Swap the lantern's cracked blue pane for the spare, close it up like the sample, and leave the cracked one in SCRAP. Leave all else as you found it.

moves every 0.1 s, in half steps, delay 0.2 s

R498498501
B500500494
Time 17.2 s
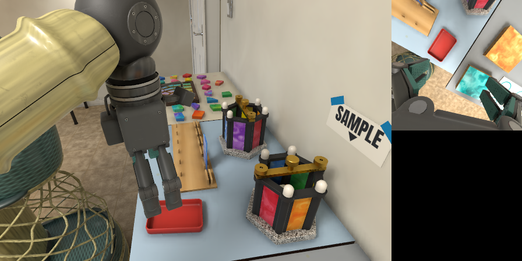C532 R480561318501600500537500407112e400548239

B500500480
B500500462
R497498497 B500500448
B500500441
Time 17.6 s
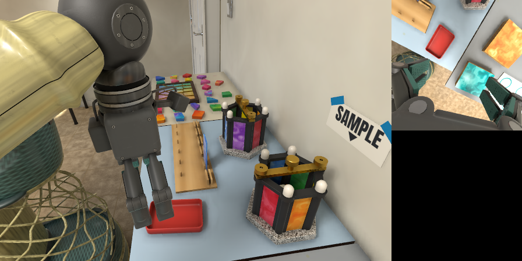C532 R474561309500600500532500405112e391548235

B500500442
B500500449
B500500463
B500500481
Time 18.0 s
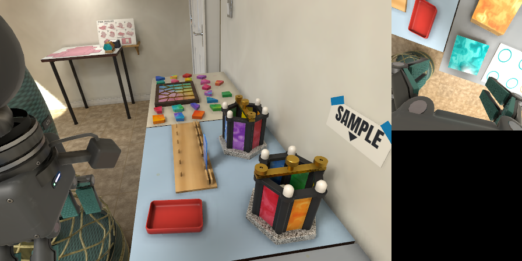C532 R456561283501600500515500401112e360547225

R502500506
R503500507
hold
hold
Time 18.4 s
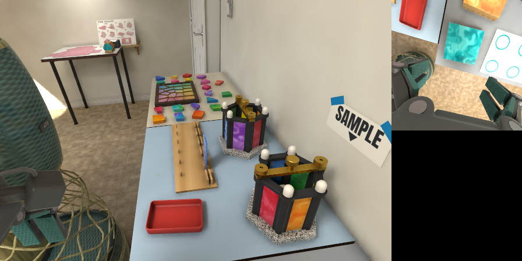C532 R452562279501600500512500401112e355548224

hold
hold
hold
R501500497
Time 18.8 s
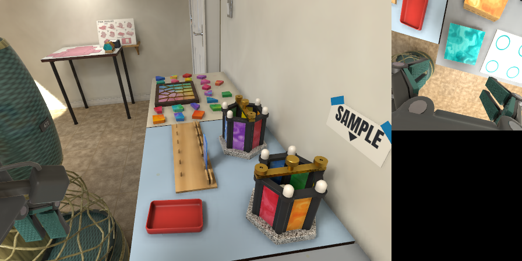C532 R452561280501600500512500401112e355548224

hold
R499498503500500500460
R502486510500504500460
R510470518500508500460
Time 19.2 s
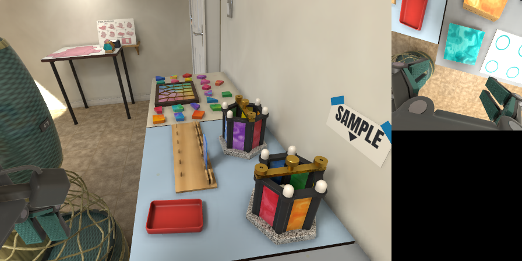C532 R452562279501600500512500401108e355548224

R514472522499508503460
R513484521499506503469
R511492515500504500500
R507494512
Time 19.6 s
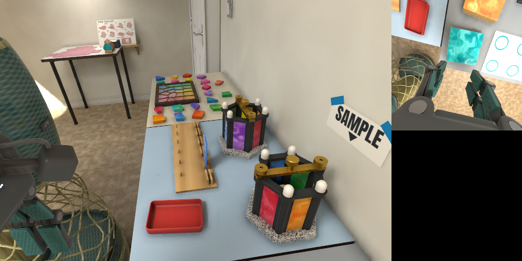C532 R454557283500600500507500400035e364551224

R504496509
hold
hold
hold
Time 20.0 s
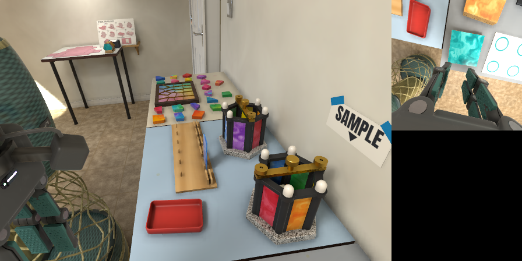C532 R455556285500600500506500400036e366552225

hold
hold
R499498503
hold
R499498503
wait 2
R502500504499502498500
R502500506
R503500507502504499500
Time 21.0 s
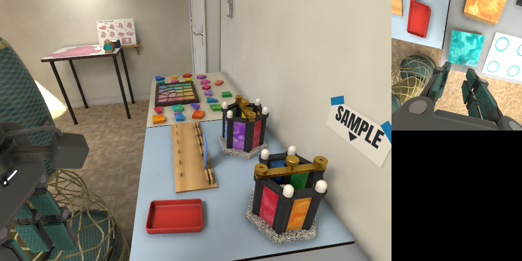C532 R455556285500600500506500400036e366552225

R503500507
R502500506500504500500
R500500506
R500500506500502500500
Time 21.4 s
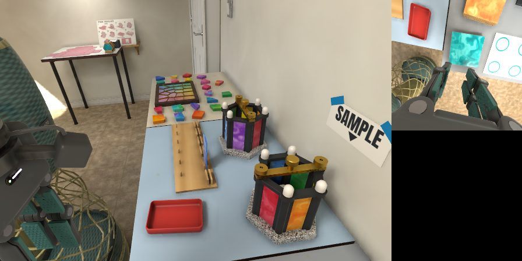C532 R456556286501600501503501400036e367553225

R502500506500504500500
R505500507
R505498507500502500500
R503498507500504500500
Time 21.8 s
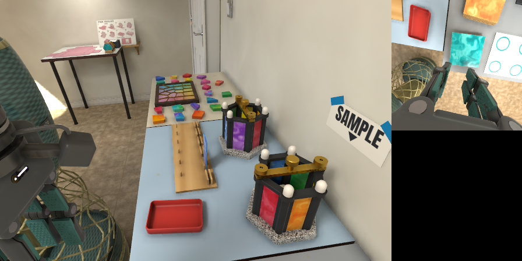C532 R457556287501600501500501400036e369553225

R503498507e505498502
R503498507500502500500e503496503
R503498507500504500500
R503498507498504501500
